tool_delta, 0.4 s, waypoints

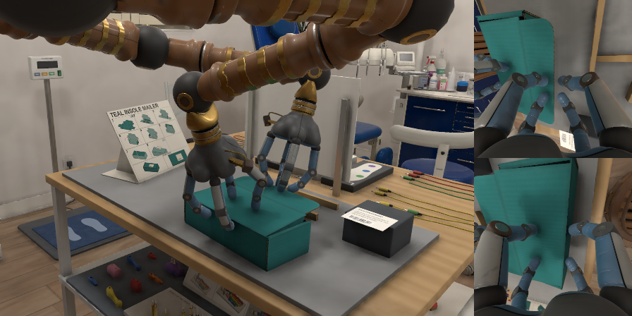R -5 389 899, 27 94 22, -96 25 10, 92, tips 0 -56 179, 55 0 179, 0 56 179, -56 0 179. L 121 371 1017, -25 94 -22, 4 24 97, 36, tips 0 28 179, 27 0 179, 0 -28 179, -27 0 178. Base. Camera 1308, 1 29 96, 100 -3 0

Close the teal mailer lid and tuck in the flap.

R500500505491509500499i499500500m500499500r500500500 L491510534502503500501t500500500i500500500m500500500r500500500 B500500500
